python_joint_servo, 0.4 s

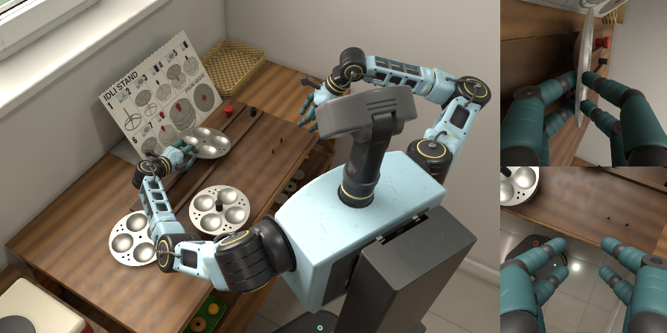R joints 86 72 -72 125 -83 76 -86, 441 -192 241, 26 35 -90, 76 -65 -4, 36, tips 19 -26 131, 19 26 131, -19 26 131, -19 -26 131. L joints 40 17 -24 53 -87 56 -78, 662 95 69, 43 -82 -37, 17 -33 93, 0, tips 19 5 130, 19 -11 131, -19 -13 130, -19 3 130. Torso joints 685. Base. Camera -296 444 1127, 57 -34 -75, -52 -86 0
right.servo_j([1.496, 1.260, -1.258, 2.179, -1.450, 1.329, -1.495])
right.gripper.move(0.036)
right.move_thumb(0.019, -0.026, 0.131)
right.move_index(0.019, 0.026, 0.131)
right.move_middle(-0.019, 0.026, 0.131)
right.move_ring(-0.019, -0.026, 0.131)
left.servo_j([0.707, 0.297, -0.425, 0.927, -1.516, 0.978, -1.356])
left.gripper.move(0.000)
left.move_thumb(0.019, 0.005, 0.130)
left.move_index(0.019, -0.011, 0.131)
left.move_middle(-0.019, -0.013, 0.130)
left.move_ring(-0.019, 0.003, 0.130)
torso.move(0.685)
base.move(0.000, 0.000, 0.000)

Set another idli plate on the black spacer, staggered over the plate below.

right.servo_j([1.496, 1.261, -1.258, 2.180, -1.450, 1.329, -1.495])
right.move_thumb(0.019, -0.027, 0.131)
right.move_index(0.019, 0.027, 0.131)
left.servo_j([0.664, 0.275, -0.331, 0.907, -1.396, 1.006, -1.501])
left.move_thumb(0.019, -0.014, 0.117)
left.move_index(0.019, 0.023, 0.109)
left.move_middle(-0.019, 0.019, 0.111)
left.move_ring(-0.019, -0.027, 0.107)
base.move(0.000, 0.000, -0.001)
